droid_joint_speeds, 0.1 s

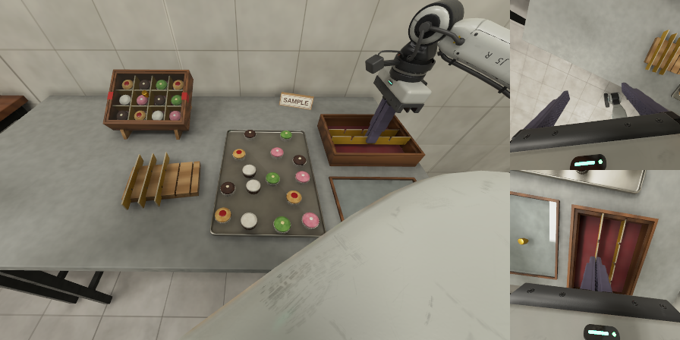R joints 117 99 -107 104 -92 101 -51, 321 -542 49, 0 0 -100, 83 -55 0, 2. L joints 129 45 -113 85 -64 98 -144, 484 290 202, 0 0 -100, 0 -100 0, 128. Torso joints 285. Head -33 49. Camera 135 -43 410, 55 -36 -76, -55 -84 0

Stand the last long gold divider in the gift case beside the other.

[-0.09, 0.04, -0.07, 0.01, -0.04, -0.16, -0.03, 1.00, 0.00, 0.00, 0.00, 0.00, 0.00, 0.00, 0.00, 0.00, 0.000, 0.00, 0.00]
